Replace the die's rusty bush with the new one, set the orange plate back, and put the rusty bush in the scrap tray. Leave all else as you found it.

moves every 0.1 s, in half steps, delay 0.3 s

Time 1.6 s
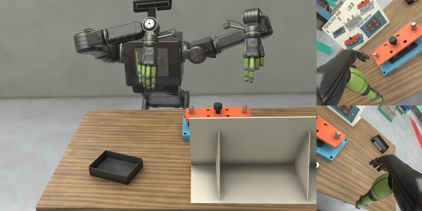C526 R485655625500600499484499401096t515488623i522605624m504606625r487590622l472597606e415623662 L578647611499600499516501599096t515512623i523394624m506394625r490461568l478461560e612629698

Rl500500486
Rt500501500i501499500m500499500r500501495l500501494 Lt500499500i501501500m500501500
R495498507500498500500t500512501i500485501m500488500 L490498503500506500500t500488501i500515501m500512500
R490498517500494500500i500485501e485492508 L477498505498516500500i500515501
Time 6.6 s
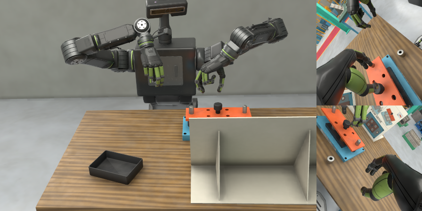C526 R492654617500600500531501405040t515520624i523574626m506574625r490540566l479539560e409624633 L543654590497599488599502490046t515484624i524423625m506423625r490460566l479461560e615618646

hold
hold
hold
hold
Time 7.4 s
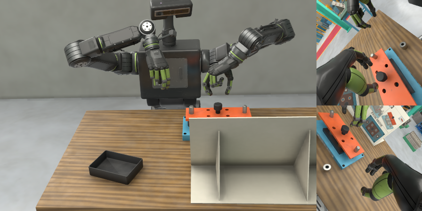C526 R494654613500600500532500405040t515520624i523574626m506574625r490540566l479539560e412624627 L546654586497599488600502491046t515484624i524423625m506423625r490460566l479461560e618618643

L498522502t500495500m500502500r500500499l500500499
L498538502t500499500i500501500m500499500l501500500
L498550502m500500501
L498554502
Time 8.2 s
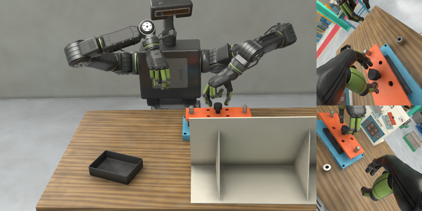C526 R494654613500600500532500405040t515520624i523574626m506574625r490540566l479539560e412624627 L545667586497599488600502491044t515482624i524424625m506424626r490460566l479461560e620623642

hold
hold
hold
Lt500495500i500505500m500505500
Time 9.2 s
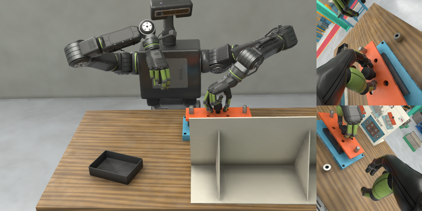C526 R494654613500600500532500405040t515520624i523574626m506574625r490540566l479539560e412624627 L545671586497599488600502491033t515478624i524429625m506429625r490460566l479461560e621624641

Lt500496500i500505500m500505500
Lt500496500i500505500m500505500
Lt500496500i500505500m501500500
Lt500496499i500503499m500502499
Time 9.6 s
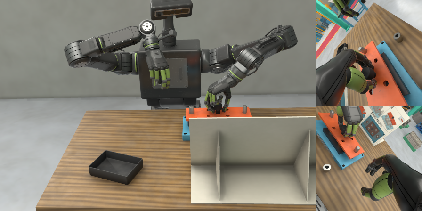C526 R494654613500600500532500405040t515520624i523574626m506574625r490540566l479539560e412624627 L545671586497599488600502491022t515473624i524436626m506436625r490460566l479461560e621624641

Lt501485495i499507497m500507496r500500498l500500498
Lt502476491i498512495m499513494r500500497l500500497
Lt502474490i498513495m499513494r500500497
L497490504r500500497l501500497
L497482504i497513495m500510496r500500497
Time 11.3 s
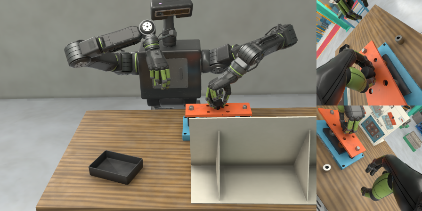C526 R494654613500600500532500405040t515520624i523574626m506574625r490540566l479539560e412624628 L545667586497599488600502491013t516469623i524440625m506441625r490459557l479460552e620623642

L511440504
R504500499500498500500 L522454504500494500500
R517504495500492500500 L529470505500484500500
R537512485500484500500 L543484508500476498500
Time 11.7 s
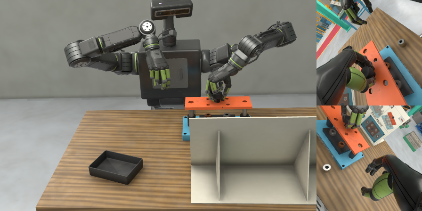C526 R494654613500600500532500405040t515520624i523574626m506574625r490540566l479539560e412624628 L546659586497599488600502491013t516469623i524440625m505440625r490457556l478459551e619620643

R558520472500476500500 L561488511500472498500
R574526465500470498500 L575488512498468500500
R582528462498464498500 L583490513498464500500
R585528461498464498500 L583488513500462500500
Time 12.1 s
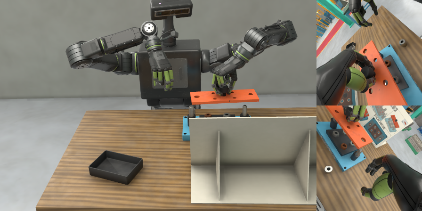C526 R500656610499600501540501408040t515520624i523574626m506574625r490540566l479539560e417627623 L554654587499599488600502504013t516468623i524440625m505440625r490457556l478459551e624622650

R585528461498464498500 L581486515500464498500
R580528462498464498500 L581486513500464498500
R574526463498466498500 L583486513500464498500
R560524471498472498500 L579488513500464498500
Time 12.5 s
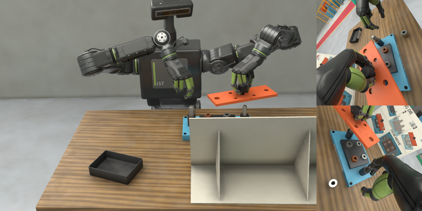C526 R516662602499600501560501420040t515520624i523574626m506574625r490540566l479539560e427632617 L571655589501599488596502527013t516468623i524440625m505440625r490457556l478459551e631631658

R542522479498480498500 L573488512498466498500
R525522488498488498500 L557486511498474498500
R511524496 L537484509500482498500
R502520500 L517484507500490498500
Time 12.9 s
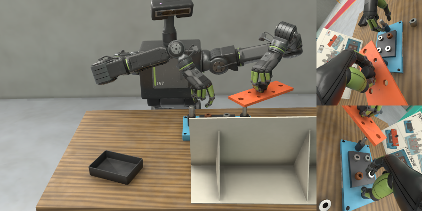C526 R534669593499600501578501438040t515520624i523574626m506574625r490540566l479539560e441640612 L591655591505599489584502555013t516468623i524440625m505440625r490457556l478459551e637646666

L505484505
hold
hold
hold
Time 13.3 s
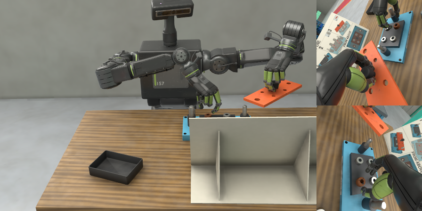C526 R537674591500600500581500441040t515520624i523574626m506574625r490540566l479539560e442643611 L599655592506599490576502564013t516469623i524440625m505440625r490457556l478459551e637650667

hold
L495486503
R497496504 L495484505
hold
hold
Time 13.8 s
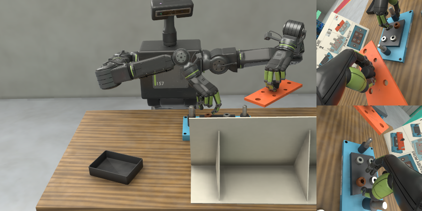C526 R537673591500600500580500441040t515520624i523574626m506574625r490540566l479539560e442643611 L599655592506599490577502564013t516469623i524440625m505440625r490457556l478459551e637650667

hold
R497504504
R497512506
R497522506
R499528504
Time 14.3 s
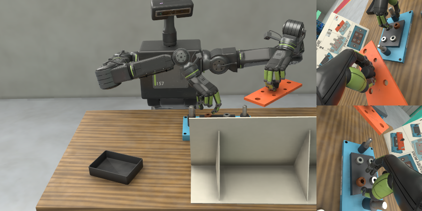C526 R537674592500600500580500441040t515520624i523574626m506574625r490540566l479539560e442643611 L599654592506599490577501564013t516469623i524440625m505440625r490457556l478459551e637650667

R499524504
R497516506
R497506504
hold
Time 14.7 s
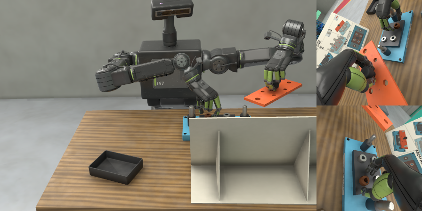C526 R537680592500600500580500441040t515520624i523574626m506574625r490540566l479539560e441646610 L599654592506599490577501564013t516469623i524440625m505440625r490457556l478459551e637650667

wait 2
Rt500505500i500494500m500495500
hold
Rt500505500i500494500m500495500
Rt500504500i500494500m500495500
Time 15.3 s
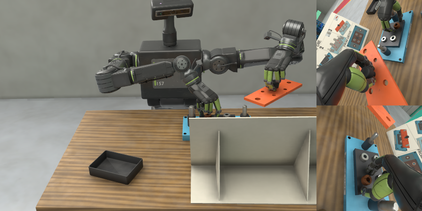C526 R537681592500600500580500441040t515520624i523574626m506574625r490540566l479539560e441646610 L599654592506599490577501564013t516469623i524440625m505440625r490457556l478459551e637650667

Rt500504500i500494500m500495500
Rt500504500i500494500m500495500
Rt500499500i500499499m500495500
Rt500501500i500497499m501500500
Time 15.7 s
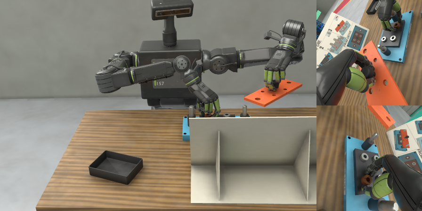C526 R537681592500600500580500441026t515526624i524566626m506567625r490540566l479539560e441646610 L599654592506599490577501564013t516469623i524440625m505440625r490457556l478459551e637650667

Rt501508498i499494498m500498498r500500499l500500499
Rt501515496i499491498m500495497r500500497l501500497
hold
Rr500500497l501501497
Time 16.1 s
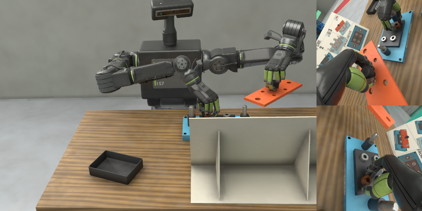C526 R537681592500600500580500441024t515526625i524564626m506564626r490540566l479539560e441646610 L599654592506599490577501564013t516469623i524440625m505440625r490457556l478459551e637650667

R497488504t502513497m500494499r500500497l501500497
R497474504i498491497m500494498l500500498
R495454503t502515496r500500497l500500498
R491434504t502516495i498490497m499493497l500500498
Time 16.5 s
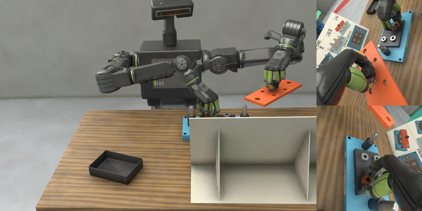C526 R537681592500600500580500441021t514528624i524563626m506564625r490540563l479539557e441646610 L599654592506599490577501564013t516469623i524440625m505440625r490457556l478459551e637650667

R484430509t503518495i499490497m499492497r500501497l500501498
R475440514l500501498
R468460517500510500500i498489497r500501498
R470476517500524500500m500493497r500501498l500501499
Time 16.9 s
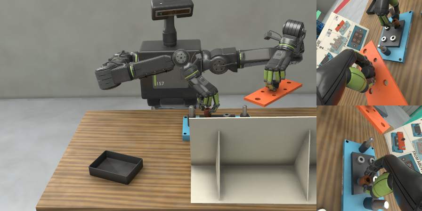C526 R536670592500600500580500441021t515528624i524563626m506564625r490540559l479540553e441640612 L599654592506599490577501564013t516468623i524440625m505440625r490457556l478459551e637650667

R471484515500534500500
R468490517500538502500
R464494518500538502500r499502499l500501499
R457498523500538500500
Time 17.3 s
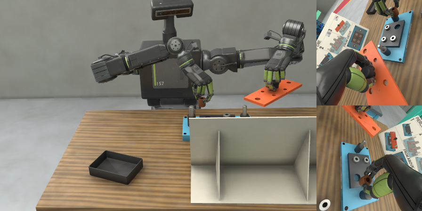C526 R531663595500600500575500434020t515528624i524563626m506563625r490541557l478541552e438636613 L599654592506599490577501564013t516469623i524440625m505440625r490457556l478459551e637650667

R453500524500538500500
R451500523500538500500
R455502524500538500500
R457502523500538502500
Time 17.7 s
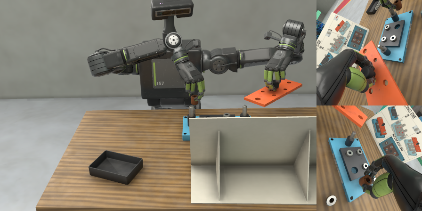C526 R524662598500600500554500416021t515528624i524563626m506563625r490543556l478542551e434631616 L599654592506599490577502564013t516469623i524440625m505440625r490457556l478459551e637650667

R461504521500536502500
R466506518500536502500
R468510517500538502500e508472512
R473512515500538500500e510454522
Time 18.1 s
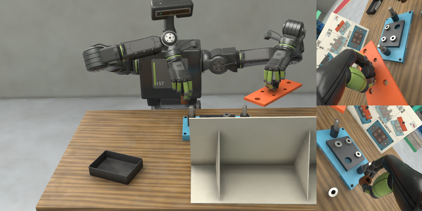C526 R513664603500600500524500403020t515528624i524563626m506563625r490543556l478542551e430625619 L599654592506599490577501564013t516469623i524440625m505440625r490457556l478459551e637650667

R473516515500532500500e505450527
R468520517500522500500e496468520
R468534517500512500500t501518495e491496506
R468550517e489516494
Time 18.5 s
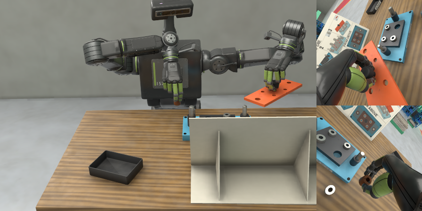C526 R507667606500600500497500400020t515528624i524563626m506563625r490543556l478542551e431617623 L599654592506599490577501564013t516469623i524440625m505440625r490457556l478459551e637650667

R475560514e492524486
R484560509
R493552507 L497488504
R497534506
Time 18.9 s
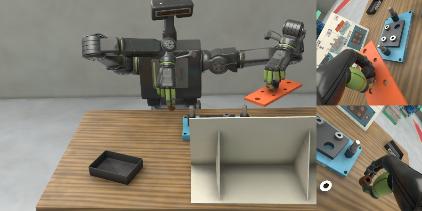C526 R502674609500600500489500401020t515528624i524563626m506563625r490543556l478542551e428618624 L599654592506599490577501564013t516469623i524440625m505440625r490457556l478459551e637650667

R497516504
R497506504
hold
hold
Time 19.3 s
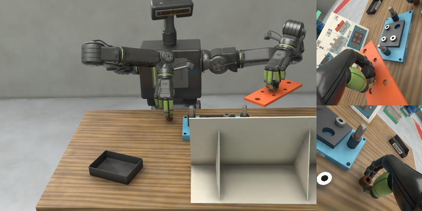C526 R500686610500600500489500401020t514528624i524563626m506563625r490543556l478542551e428623621 L599655592506599490577501564013t516469623i524440625m505440625r490457556l478459551e637650667

R498498502500498500500t502514496i499492497m500495498
Rt501505499i500497499m500498499
R497496504500498500500t500499500i500501500m500501500
R497496504500496500500t500497500i500503500m500503500
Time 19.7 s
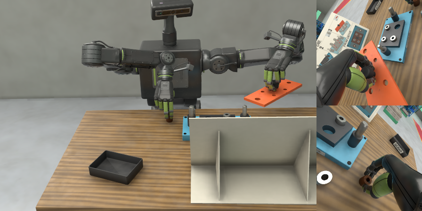C526 R500687610500600500489500401020t514528624i524563626m506563625r490543556l478542551e428623620 L599655592506599490577501564013t516469623i524440625m505440625r490457556l478459551e637650667

Rt500495500i499505500m500505500
R498496502500498500500t500488499i499515499m500513500r500498504l501498503
R498482502t501491500i500512500m500511500r500499504l501497504
R499468504t501495500r500498507l500499504
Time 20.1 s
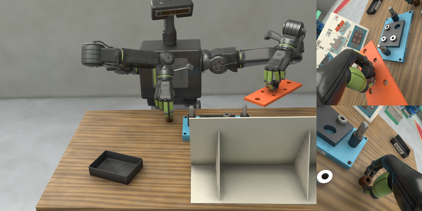C526 R500687610500600500491500400026t514525624i524565626m506566625r490543556l478542551e428624620 L599655592506599490577501564013t516469623i524440625m505440625r490457556l478459551e637650667

R505458505500498500500i500501500r500500504l500499503
R513458508500494500500r500500504
R523470510500482500500r500500502l501500502
R530486514500470498500r500500502l501500502
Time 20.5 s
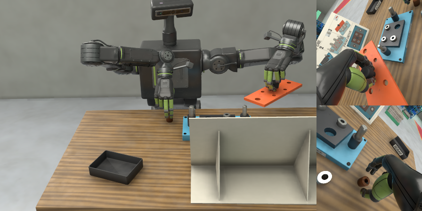C526 R500682610500600500492500400047t515516624i524578626m506577625r490541561l478540555e427621622 L599655592506599490577501564013t516469623i524440625m505440625r490457556l478459551e637650667

R536496517500464498500r500500502
R539500517498462500500l500500502
R543500518498462500500r500499501
R545498519500462498500
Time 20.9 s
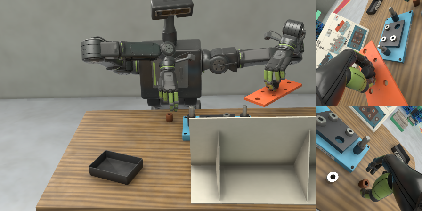C526 R506677612500600500508500400047t515516624i523577625m506578625r490541564l479539557e429621622 L599655592506599490577502564013t516469623i524440625m505440625r490457556l478459551e637650667

R543498520500464498500
R541500518500464498500
R536498517500468498500
R528498513500474498500
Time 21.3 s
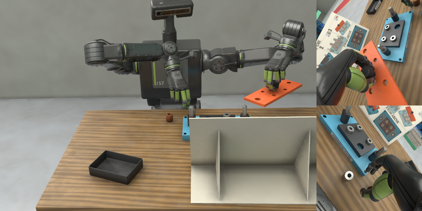C526 R516678615500600500536500407047t515516624i523577625m506578625r490540566l478540559e433623619 L599655592506599490577501564013t516469623i524440625m505440625r490457556l478459551e637650667

R515498509
R503498505500496500500
hold
hold
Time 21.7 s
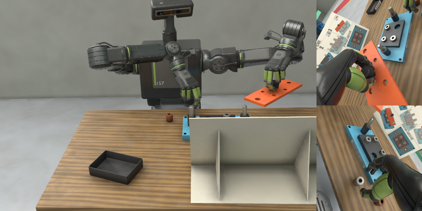C526 R523678618500600500554500416047t515516624i523577625m506578625r490540566l478540559e435625618 L599655592506599490577501564013t516469623i524440625m505440625r490457556l478459551e637650667

R495506503
R495516503
R497528504
R497534506
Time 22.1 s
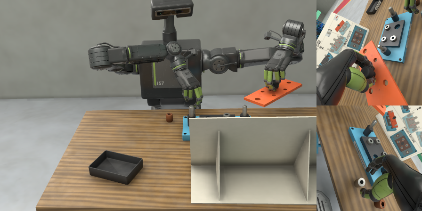C526 R524678618500600500556500417047t515516624i523577625m506578625r490540566l478540559e435626617 L599655592506599490577501564013t516469623i524440625m505440625r490457556l478459551e637650667

R497530506
R497520504e507504497
hold
R497500504
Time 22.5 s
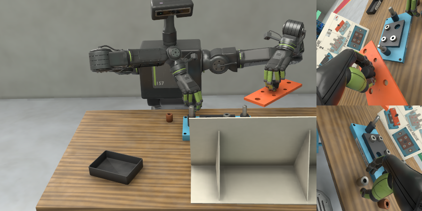C526 R524685618500600500556500417047t515516624i523577625m506578625r490540566l478540559e436629616 L599655592506599490577501564013t516469623i524440625m505440625r490457556l478459551e637650667

hold
hold
Rt500505500i500495500m500496500
hold
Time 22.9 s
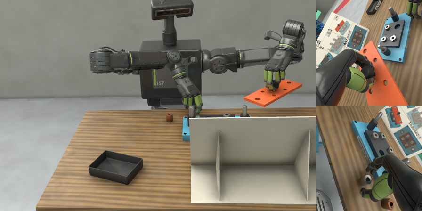C526 R524687618500600500556500417047t515516624i523577625m506578625r490540566l478540559e436629616 L599655592506599490577501564013t516469623i524440625m505440625r490457556l478459551e637650667

Rt500505500i500495500m500496500
Rt500504500i500495500m500496500
Rt500504500i500495500m500496500
Ri500495500m500496500
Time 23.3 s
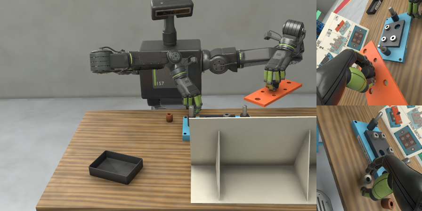C526 R524687618500600500556500417039t515520624i523573625m506574625r490540566l478540559e436629616 L599655592506599490577501564013t516469623i524440625m505440625r490457556l478459551e637650667

Rt500504500i500495500m500496500
Rt500504500i500495500m500496500
Rt500504500i501500500m500496500
Rt500501500i500501500m500496501
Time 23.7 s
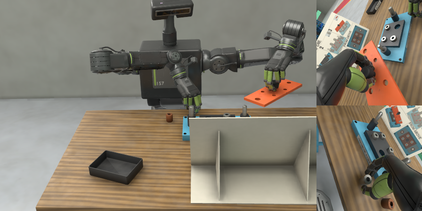C526 R524687618500600500556500417029t515524624i523567625m506569625r490540566l478540559e436629616 L599655592506599490577501564013t516469623i524440625m505440625r490457556l478459551e637650667

Rt500499500m500496501
Rt500504499i500497499m500499499
Rt500510498i500494499m500498498r500500498l501500499
Rr500500497l501500497
R498494502t501510498i499495499m500496499
